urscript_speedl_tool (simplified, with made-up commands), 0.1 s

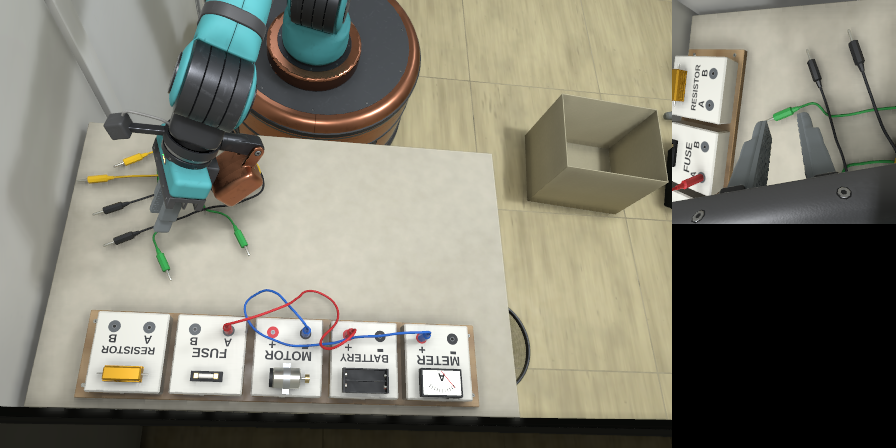R -166 685 272, -38 84 -38, -32 27 91, 25. Camera 789, 11 92 36, 99 -12 0

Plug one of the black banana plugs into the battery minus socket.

speedl(in_tool([0.021, 0.064, 0.093, -0.28, -0.04, -0.47]), a=5)
rq_move(196)
